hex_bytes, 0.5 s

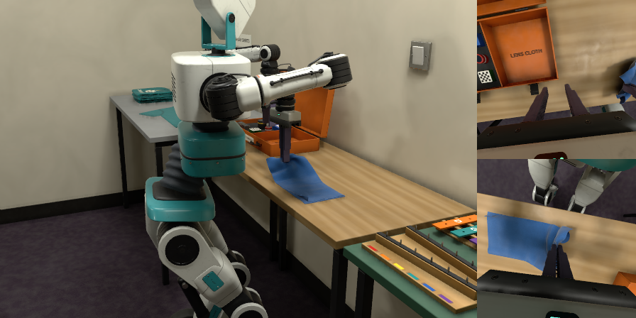R 155 505 1609, 2 100 -4, -43 4 90, 3. L 113 435 1851, 0 100 0, 38 0 -93, 44. Base. Camera 576, 0 30 95, 100 1 0

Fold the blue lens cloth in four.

7FE5BE6DE5E37FE7FEFF6800800800800800800A82800800800
